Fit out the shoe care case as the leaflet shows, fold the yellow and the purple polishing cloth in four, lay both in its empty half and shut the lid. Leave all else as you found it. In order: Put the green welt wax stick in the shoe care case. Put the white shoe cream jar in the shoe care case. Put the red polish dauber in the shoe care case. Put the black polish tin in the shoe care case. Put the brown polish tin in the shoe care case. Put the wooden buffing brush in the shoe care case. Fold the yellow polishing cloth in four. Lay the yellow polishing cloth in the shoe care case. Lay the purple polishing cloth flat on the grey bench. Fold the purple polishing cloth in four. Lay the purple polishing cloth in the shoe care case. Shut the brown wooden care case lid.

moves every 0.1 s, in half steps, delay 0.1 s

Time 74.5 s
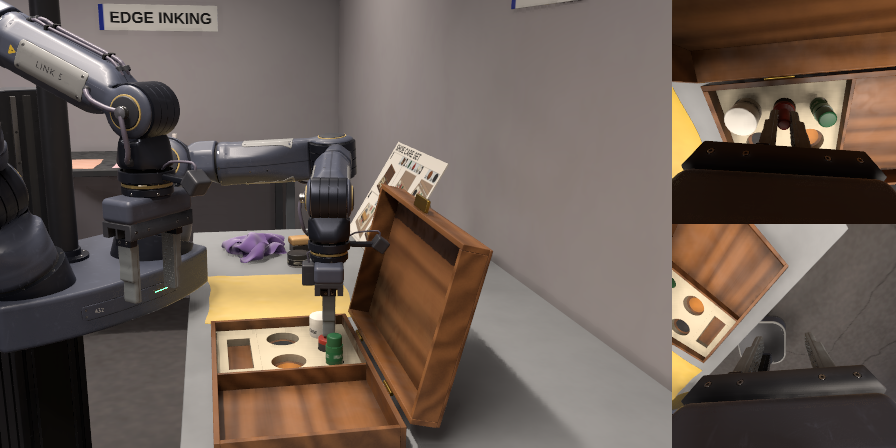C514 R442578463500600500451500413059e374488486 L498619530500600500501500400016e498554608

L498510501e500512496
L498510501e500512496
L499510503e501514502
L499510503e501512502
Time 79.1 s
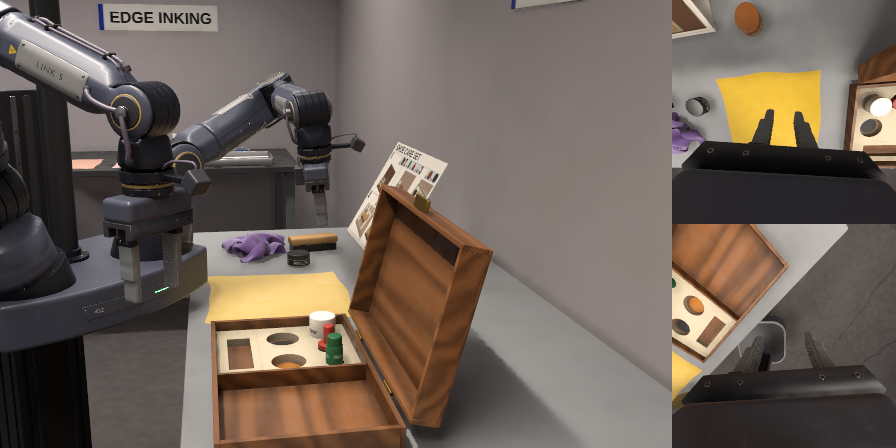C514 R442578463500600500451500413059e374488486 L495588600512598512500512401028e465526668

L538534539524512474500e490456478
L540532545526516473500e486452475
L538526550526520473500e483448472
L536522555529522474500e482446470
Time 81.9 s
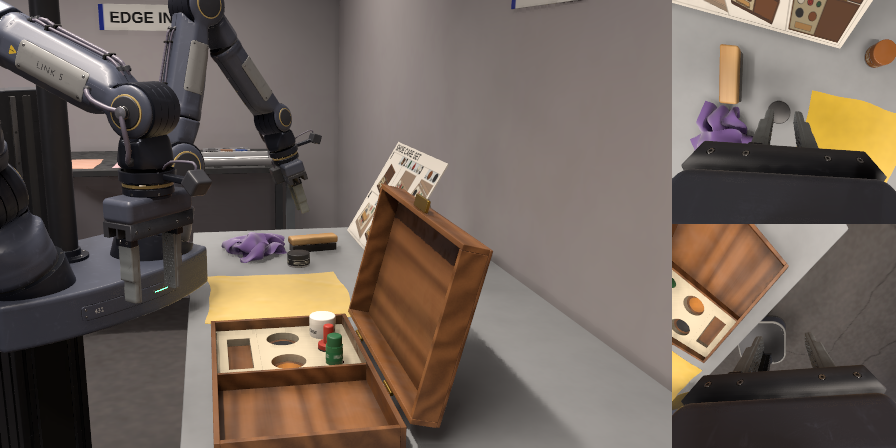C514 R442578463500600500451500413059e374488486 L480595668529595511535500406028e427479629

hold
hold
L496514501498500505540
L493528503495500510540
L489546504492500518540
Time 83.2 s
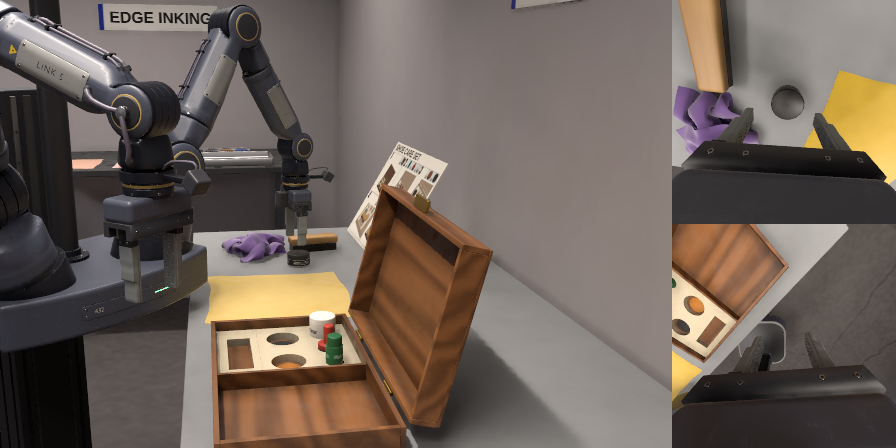C514 R442578463500600500451500413059e374488486 L476615670500600500536500407087e444489645

hold
hold
hold
L503508497
L506520493
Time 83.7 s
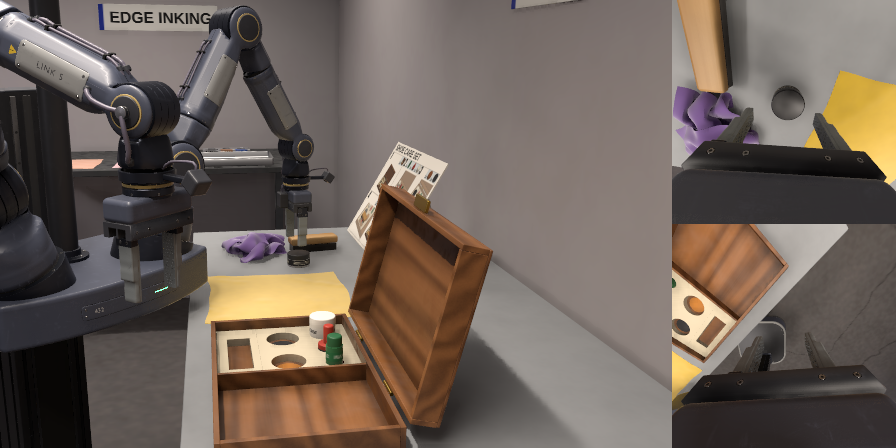C514 R442578463500600500451500413059e374488486 L476616670500600500536500407087e445490645

L507534495
L504540499499500498500
L502536499
L497524499
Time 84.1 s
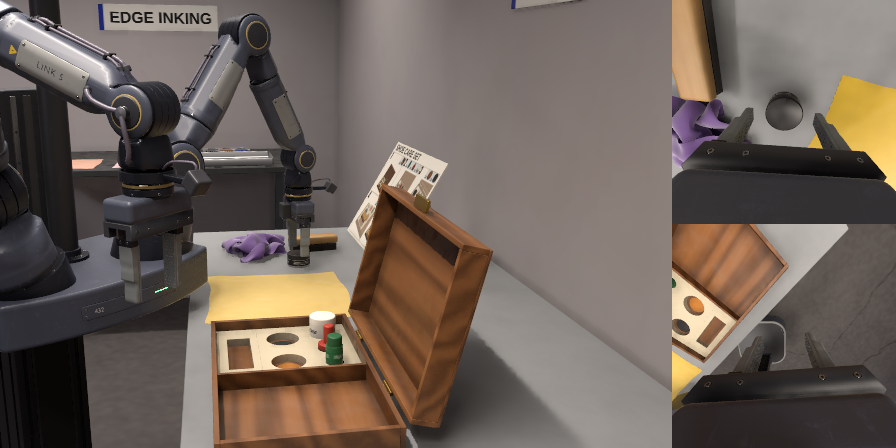C514 R442578463500600500451500413059e374488486 L478623669500600500536500407087e449493649

L497512499
L497504499
L498500501
hold
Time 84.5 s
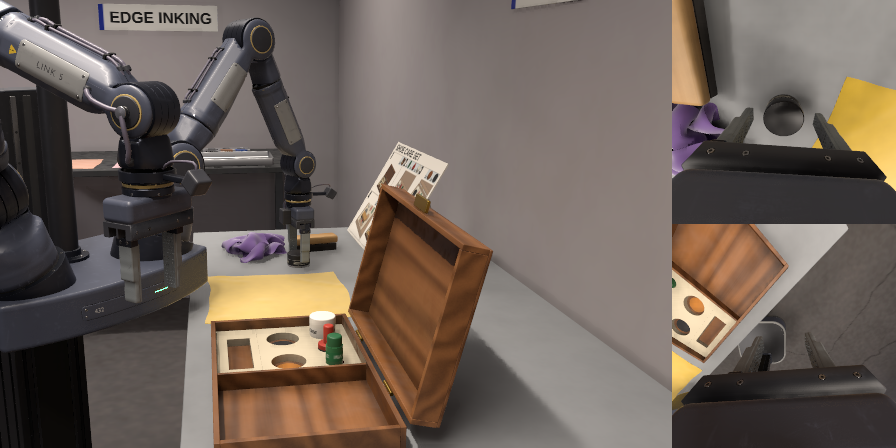C514 R442578463500600500451500413059e374488486 L478626669501600500536499407087e451496650

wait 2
L498498501500500500460
L498498501500500500460
L497500499500500500460
L497500499
hold
L498498501500500500460
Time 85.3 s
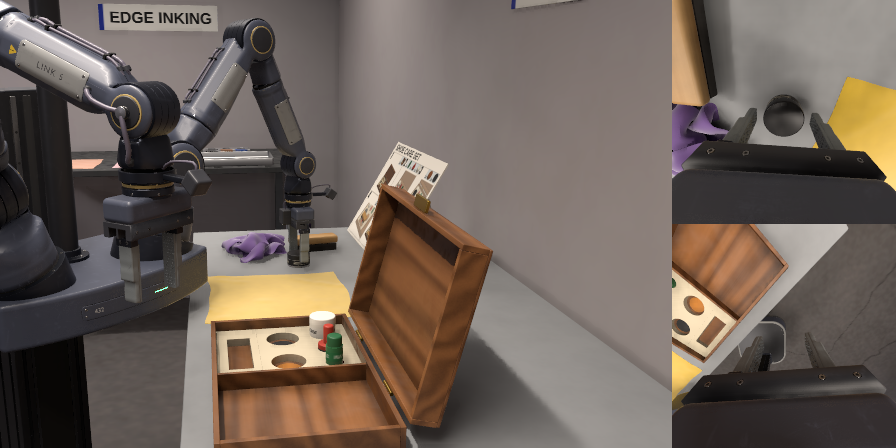C514 R442578463500600500451500413059e374488486 L478626669500600500536500407070e451496650

L498498501500500500460
L498498501500500500490
L497488499500500500490
L497470499500500500490
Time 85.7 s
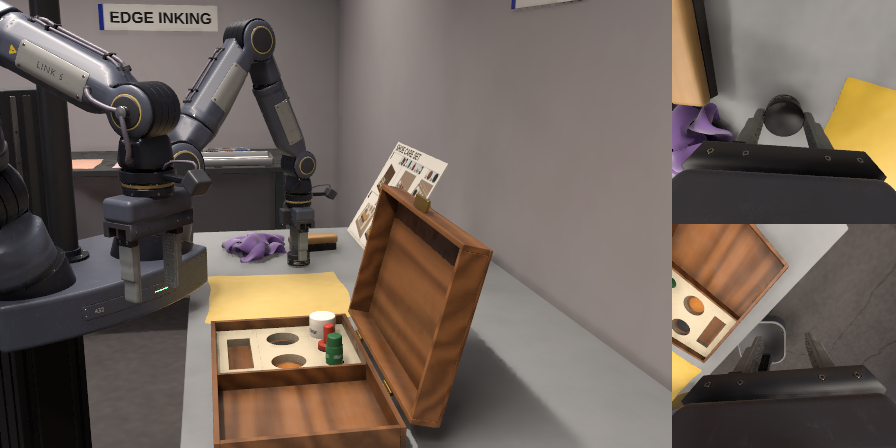C514 R442578463500600500451500413059e374488486 L478626669500600500536500407056e451496650

L497444499
L498420501
L498406494
L500398483500502500500
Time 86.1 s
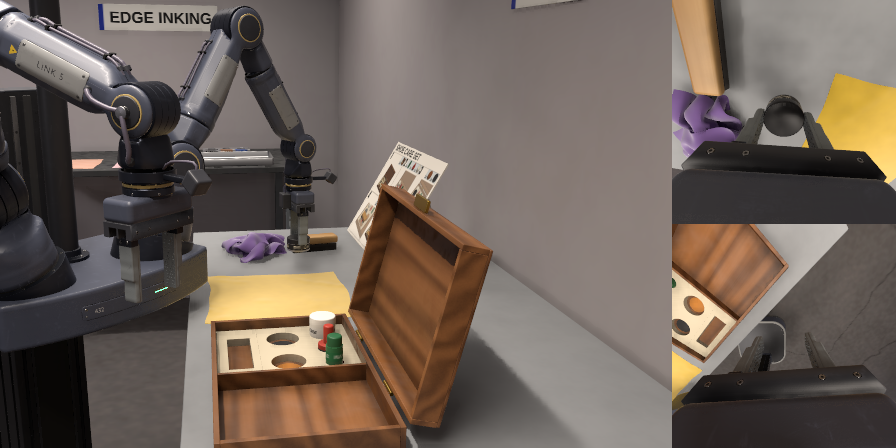C514 R442578463500600500451500413059e374488486 L478613669500600500536500407056e445490645

L504414454500504500500
L508442414500506500500
L512476383500508500500
L516492370500510500500
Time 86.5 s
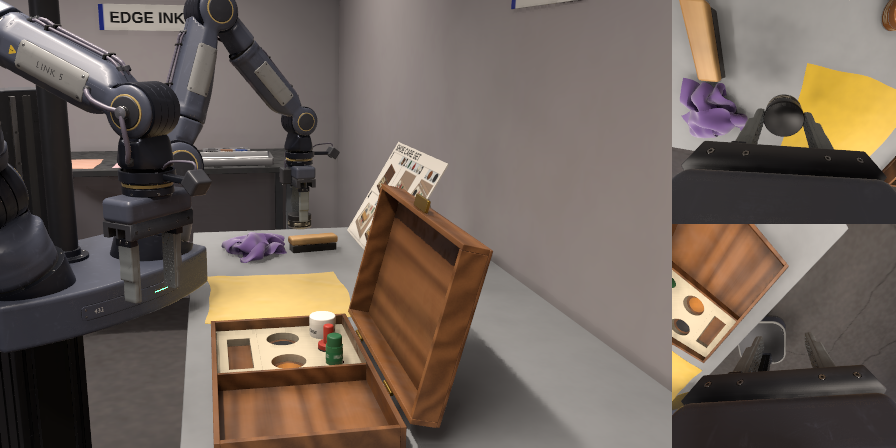C514 R442578463500600500451500413059e374488486 L479598656500600500533500405056e433481635

L514498367498512501500
L512500365498512501500
L508500362498510501500
L505500364500510500500
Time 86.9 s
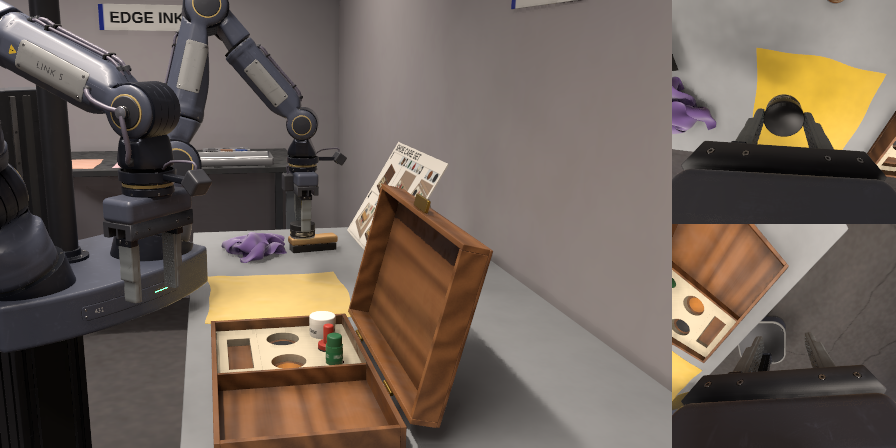C514 R442578463500600500451500413059e374488486 L482598632500600500526500403056e431480633

L502500367499510498500
L498502364497510499500
L494504364498510501500e571524501
L492504364498512501500
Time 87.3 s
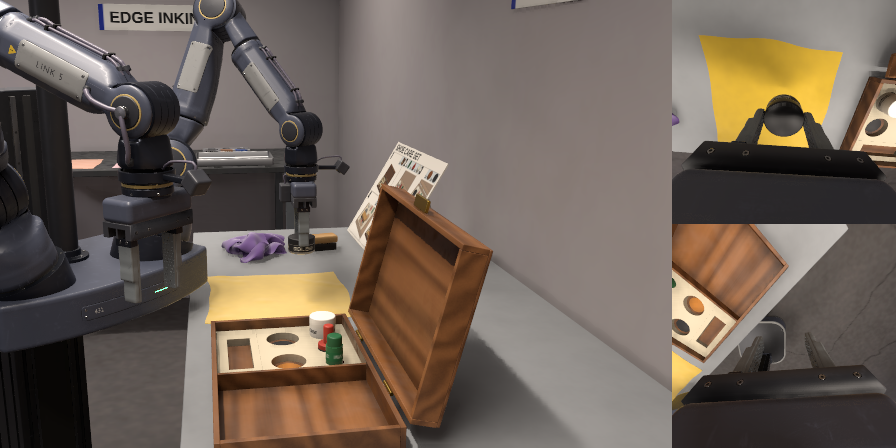C514 R442578463500600500451500413059e374488486 L483599601500600500518500402056e438483634

L489502363498512501500
L488502364498510501500
L485504363499510498500
L486504364499510498500
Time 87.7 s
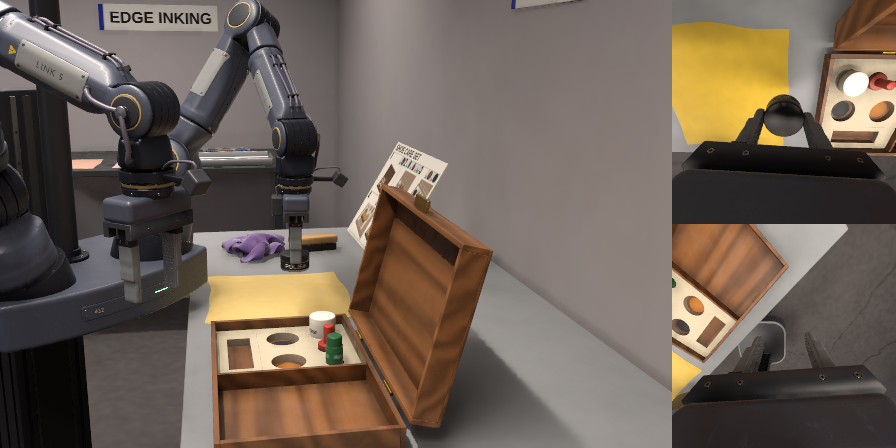C514 R442578463500600500451500413059e374488486 L481599576499600500511500401056e456489629

L487506368500510500500
L487512375498510501500e564544410
L487530396498508501500e555546418
L491552435497506499500e542546431
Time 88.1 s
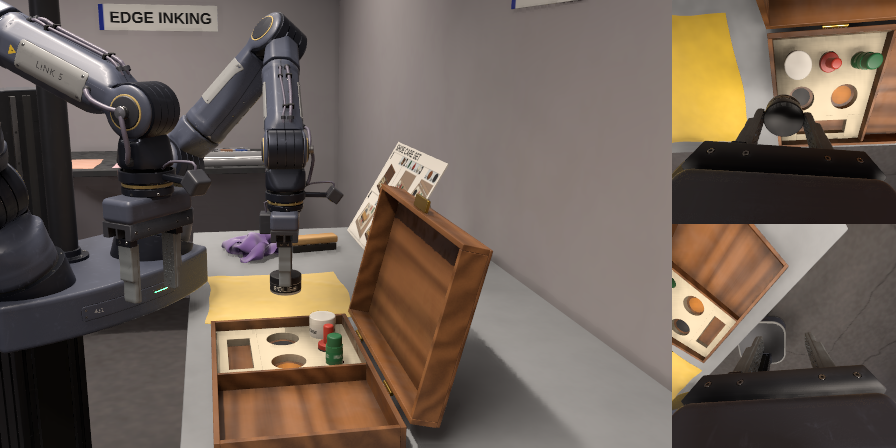C514 R442578463500600500451500413059e374488486 L478602546500600501502501400056e470497611

L496562467e532540449
L499552492
L500532500
L499516503500500500500
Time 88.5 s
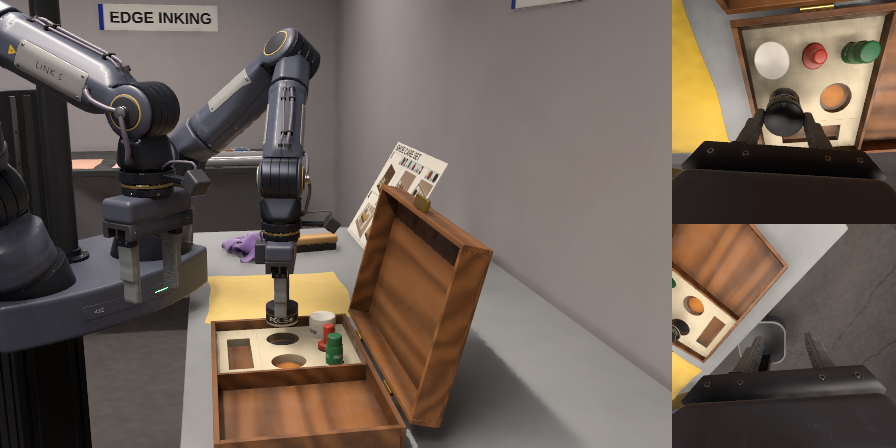C514 R442578463500600500451500413059e374488486 L477612539500600500501500400056e477504600

L499504503
L499500503
hold
hold
L498500501
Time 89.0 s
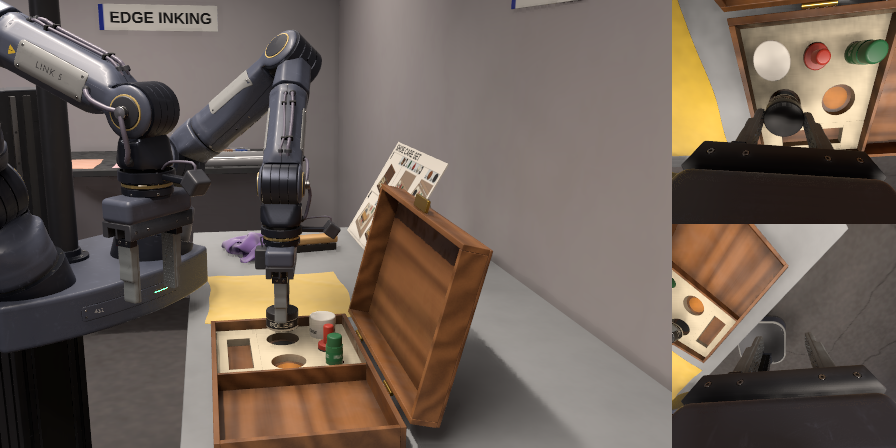C514 R442578463500600500451500413059e374488486 L477614539500600500501500400056e478505599

L498506501
L499510503
L499510503
L498510501
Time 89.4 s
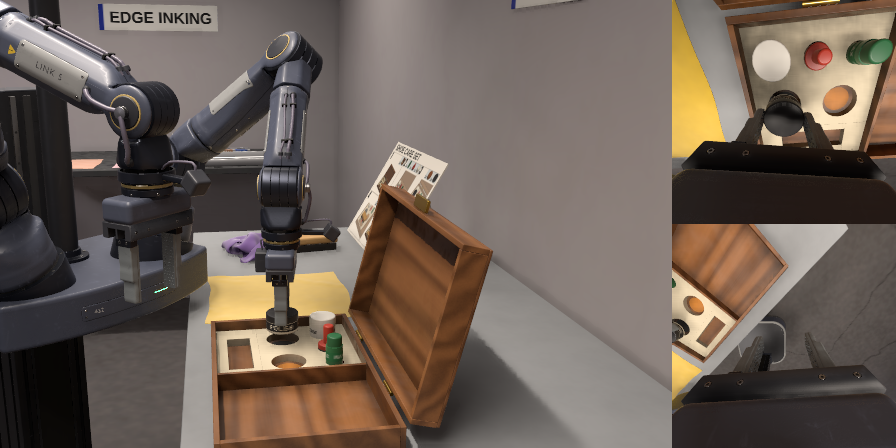C514 R442578463500600500451500413059e374488486 L477616539500600500501500400056e479506599

L498510501
L498510501
L499510503
L498510501
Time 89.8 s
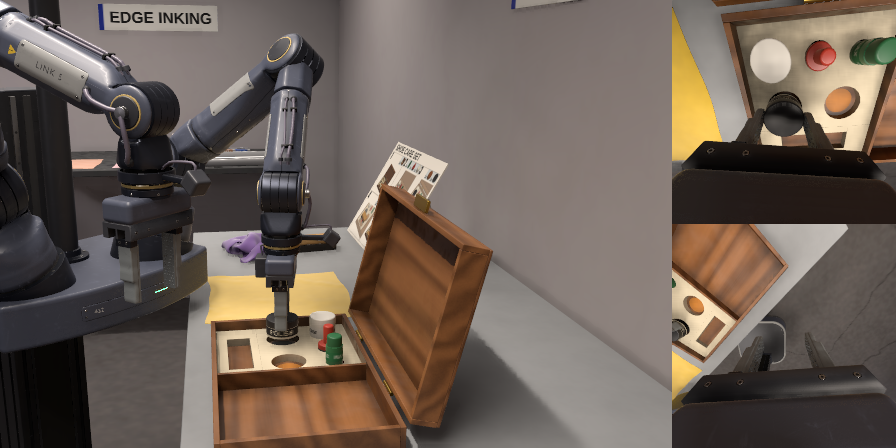C514 R442578463500600500451500413059e374488486 L477618539500600500501500400056e479507598

L498510501
L498510501
L499510503
L499510503
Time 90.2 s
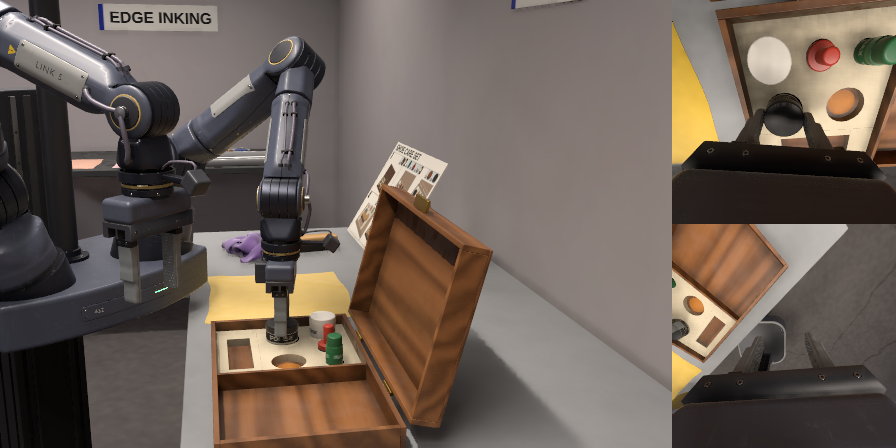C514 R442578463500600500451500413059e374488486 L477621539500600500501500400056e480508596

L499512503
L499512503
L499510503
L499510503
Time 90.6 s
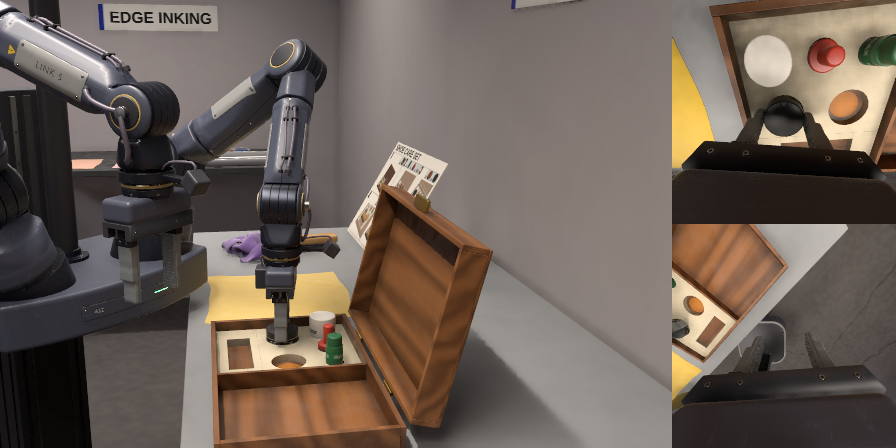C514 R442578463500600500451500413059e374488486 L477623539500600500501500400056e481510595

L499508503
L499498503
hold
hold
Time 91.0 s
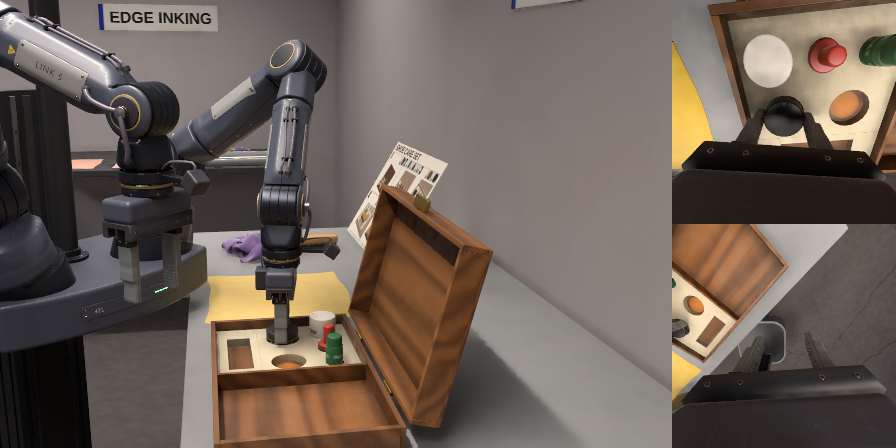C514 R442578463500600500451500413059e374488486 L477624539500600500501500400056e481510595

hold
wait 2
L499498503500500500514
hold
hold
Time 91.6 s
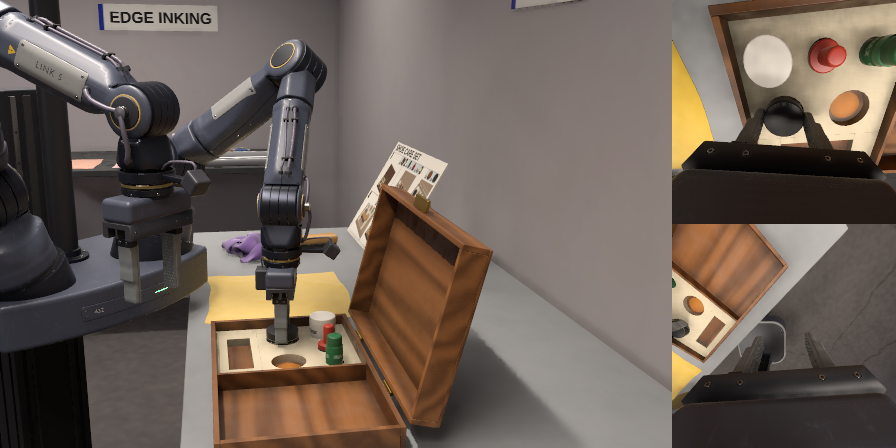C514 R442578463500600500451500413059e374488486 L477624539500600500501500400057e481510595

hold
L498492501
L498474501
L498448501
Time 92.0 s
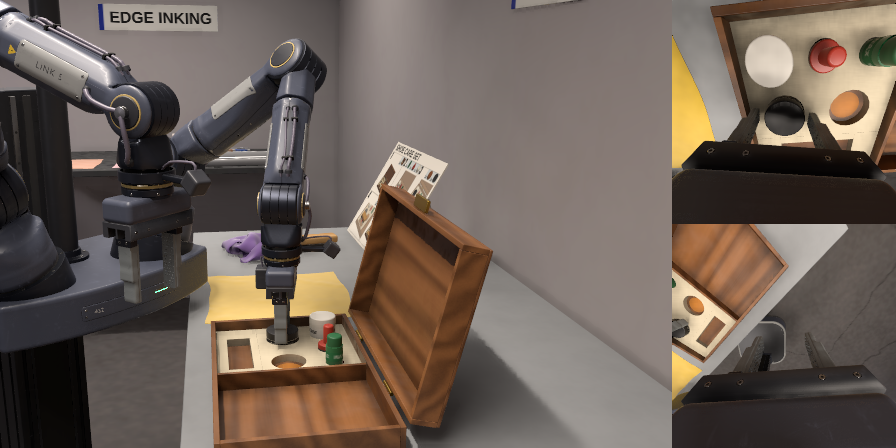C514 R442578463500600500451500413059e374488486 L477623539500600500501500400070e481510595

L498424501
L499408509
L504404528
L510422560e460458577
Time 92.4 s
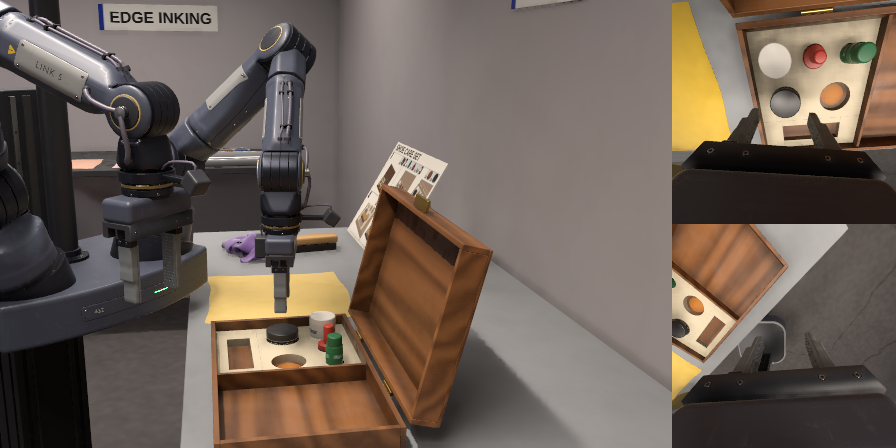C514 R442578463500600500451500413059e374488486 L477607540500600500501500400070e475502601

L515460597e460466587
L520490627500498500500e455470591
L524502634e448472583
L531504636e446476573
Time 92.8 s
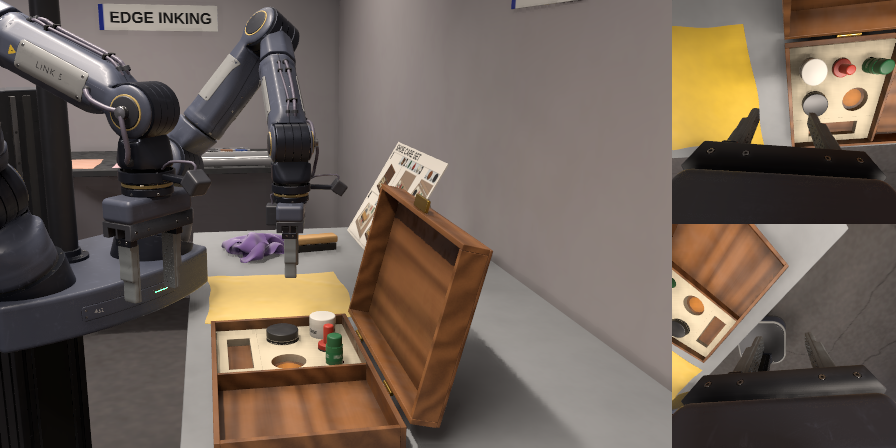C514 R442578463500600500451500413059e374488486 L481600561500600499501499400070e466494619

L541506628503498501500e453484558
L556506622e464492547
L570506613e482502537
L581506608500498500500e497510531
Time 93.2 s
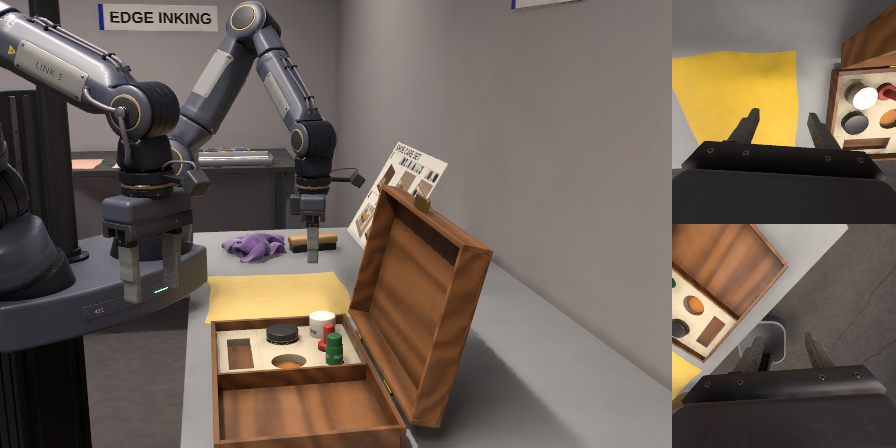C514 R442578463500600500451500413059e374488486 L491601587500600500502500400070e456490632

L589506601e514518527
L597506594e529528526
L602506590e537536525
L601508586502498499500e541542525
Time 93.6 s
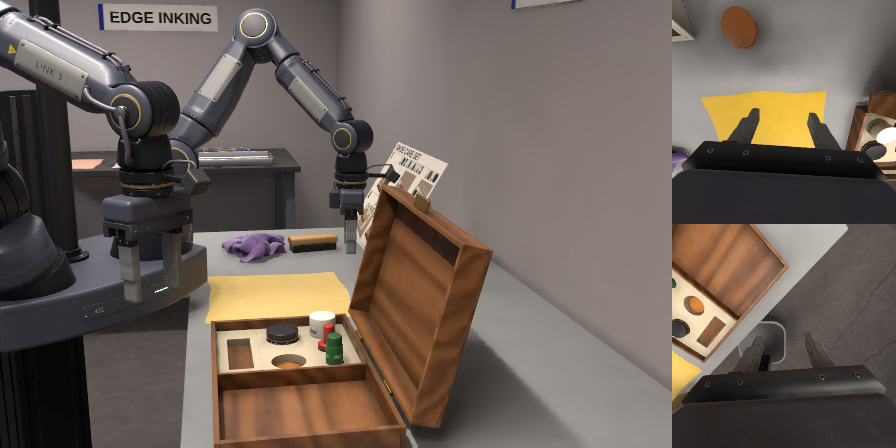C514 R442578463500600500451500413059e374488486 L511602607499600500503500400070e458493638

L599510587
L590520580
L572542563
L547554540501498497500
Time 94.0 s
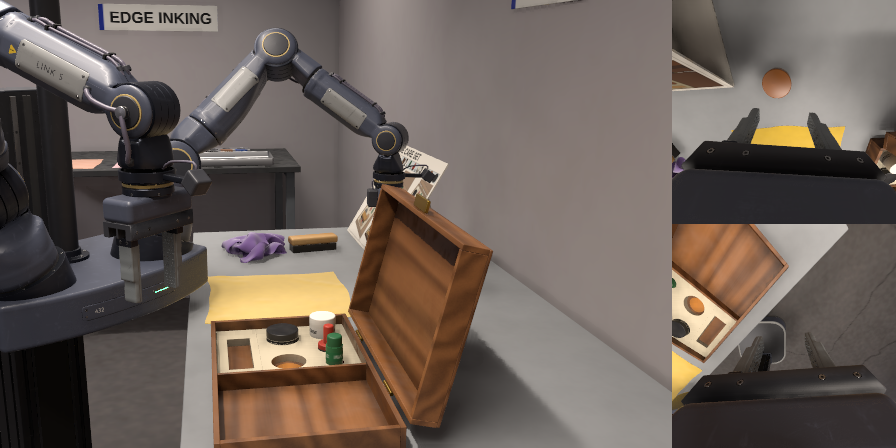C514 R442578463500600500451500413059e374488486 L531606624499600500504500400070e467503643

L522550519
L506532504
L499516498
L497504499
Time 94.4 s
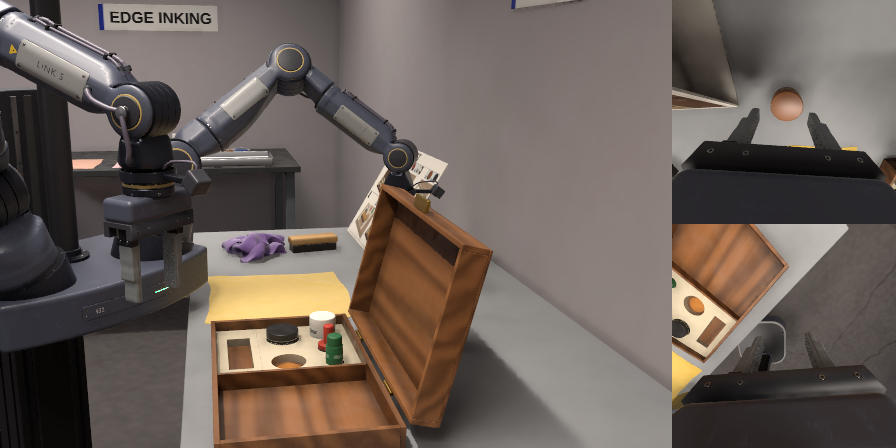C514 R442578463500600500451500413059e374488486 L536615628500600500505500400070e473511645

L497500499
hold
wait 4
L497498497
hold
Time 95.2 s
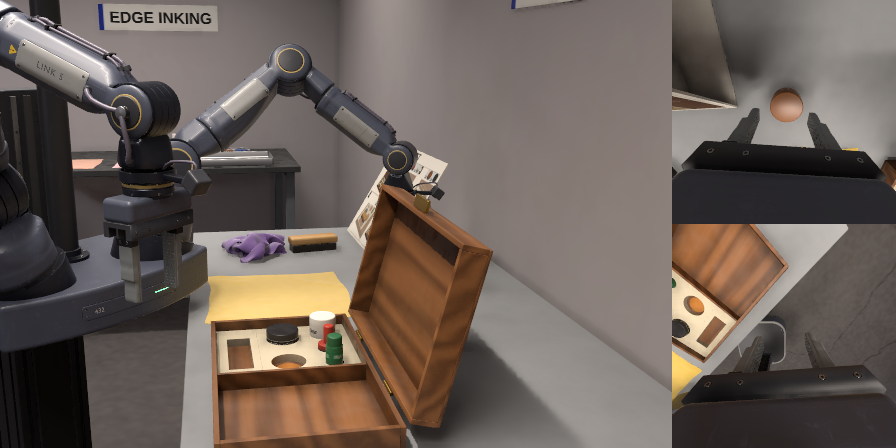C514 R442578463500600500451500413059e374488486 L535616628500600500505500400070e474511645

hold
hold
L499508498500500500518
L499520496
L499534496498500501500
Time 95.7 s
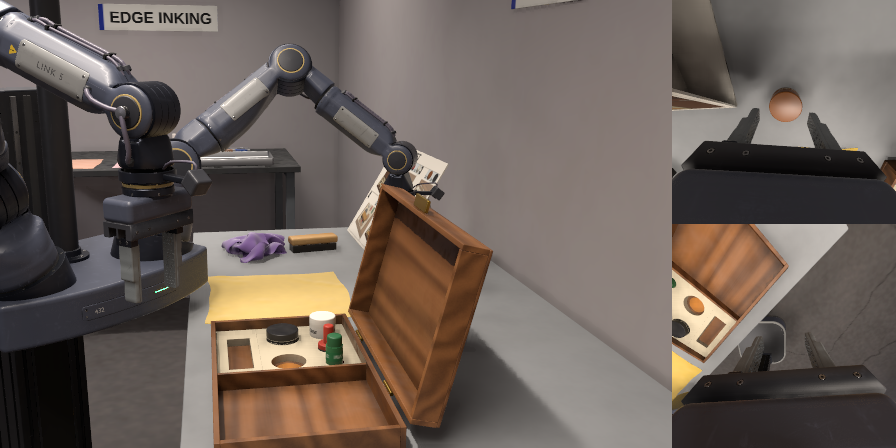C514 R442578463500600500451500413059e374488486 L535616628500600501505500400070e474512645

L499540496
L497534499
L497524499
L498512501
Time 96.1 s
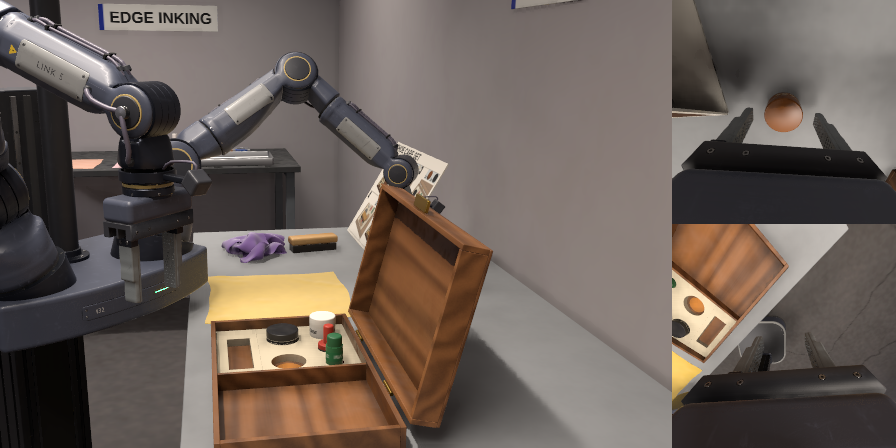C514 R442578463500600500451500413059e374488486 L536624627500600500505500400088e477516645

Le502508506
hold
hold
hold
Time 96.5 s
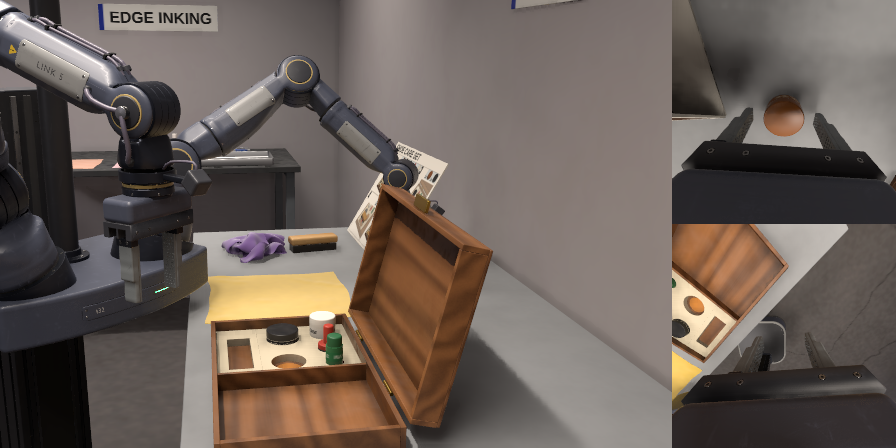C514 R442578463500600500451500413059e374488486 L536626627500600500505500400088e478517646

L497498499500500500460
L497498499500500500460
L497498499500500500460
hold
L498498501500500500460
L498498501500500500460
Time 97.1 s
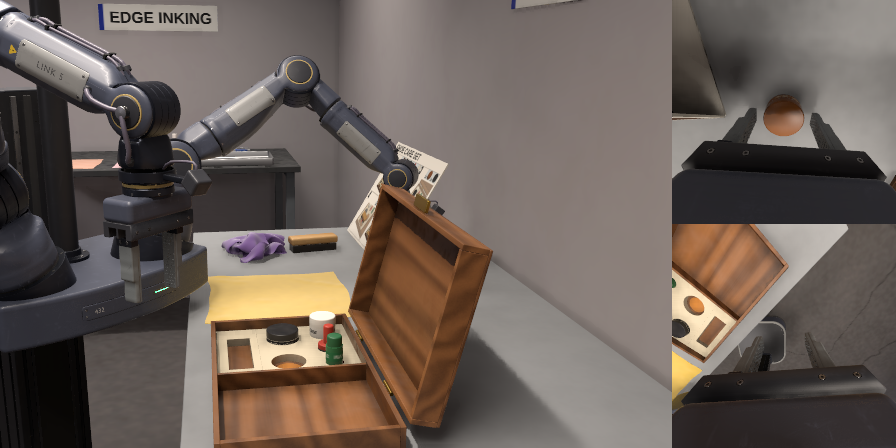C514 R442578463500600500451500413059e374488486 L536626627500600500505500400071e478517645

L498498501499500498460
L497498499499500498490
L497496499500500500490
L497480499500500500490
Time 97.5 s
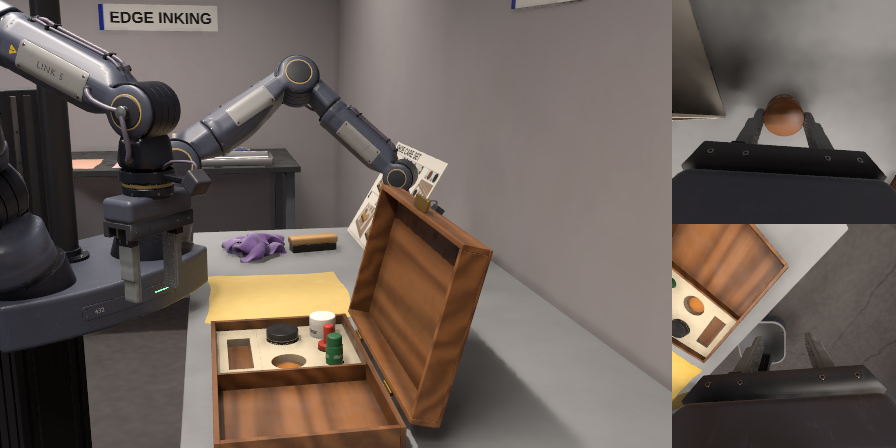C514 R442578463500600500451500413059e374488486 L536626627500600499505499400056e478517646

L498458501
L498430501
L496408500
L488396492
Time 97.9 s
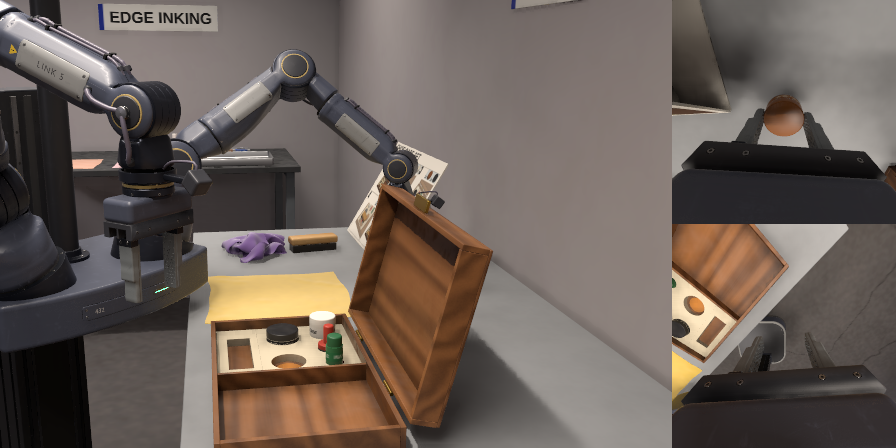C514 R442578463500600500451500413059e374488486 L536618627500600499505499400056e475513645

L475400479
L445432455501502502500e455448487
L414466430e453450483
L396490415e454452479
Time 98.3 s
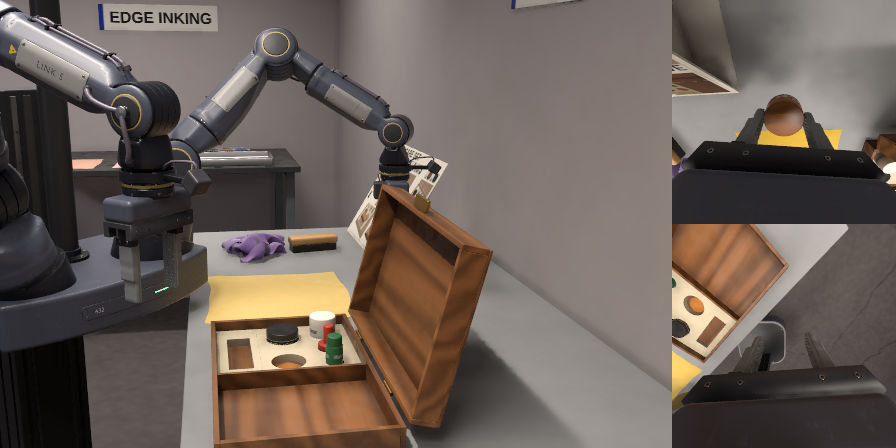C514 R442578463500600500451500413059e374488486 L531600623500600500505500400056e466502643

L392498412500502500500e459458475
L393504414e466466477
L396504411e475474477
L402502404e486482475
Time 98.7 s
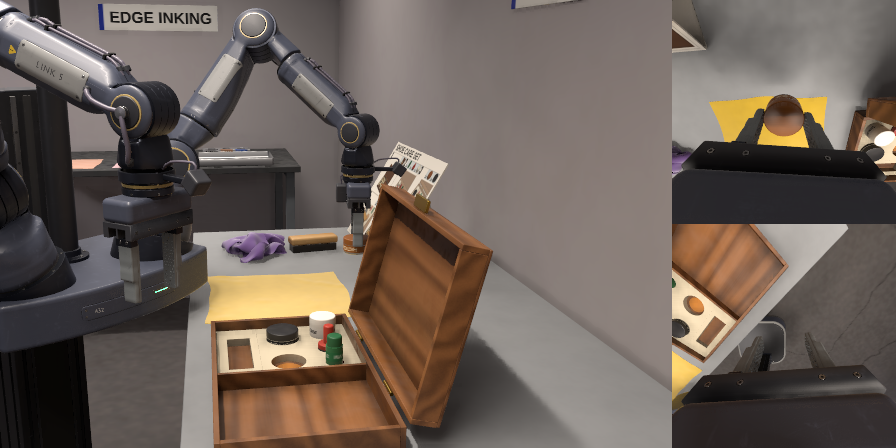C514 R442578463500600500451500413059e374488486 L509599605500600500503500400056e457493638

L408502398500502500500e502490471
L423502390e522502466
L437502378
L455500369
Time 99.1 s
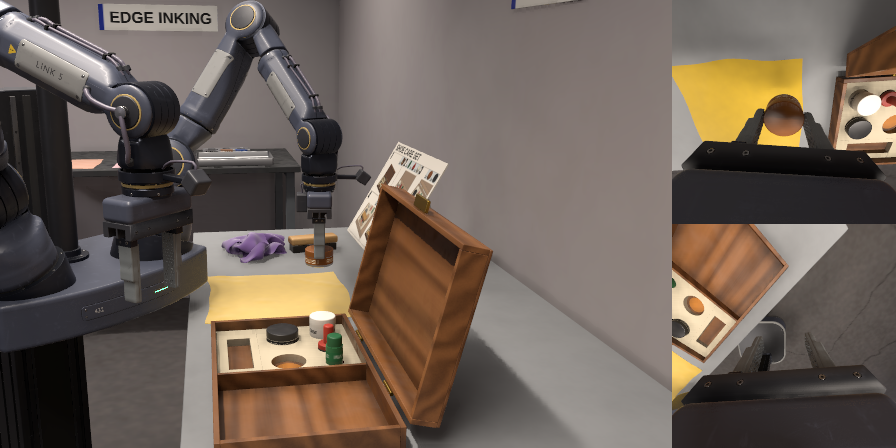C514 R442578463500600500451500413059e374488486 L491600584500600500503500400056e456490632

L470500368498502501500
L481500364
L488500366
L491498362499502498500e551542402
